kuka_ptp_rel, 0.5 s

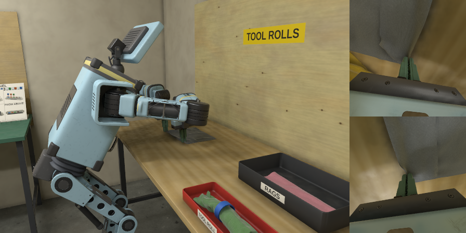R joints 112 31 -90 115 78 -87 -10, 444 -91 20, 6 2 -100, 99 8 6, 3. L joints 112 39 -90 122 78 -88 -3, 426 136 20, 5 0 -100, -100 -7 -5, 3. Torso joints 353. Base. Camera -137 -1403 501, 37 90 -24, 92 -38 -2

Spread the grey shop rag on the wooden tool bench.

R: PTP_REL {A1 4.30, A2 -1.35, A3 4.39, A4 -5.15, A5 7.60, A6 -4.54, A7 -4.73}
R: GRIP(0.0)
L: PTP_REL {A1 4.45, A2 -1.37, A3 4.44, A4 -5.11, A5 8.15, A6 -4.60, A7 -3.73}
L: GRIP(4.6)
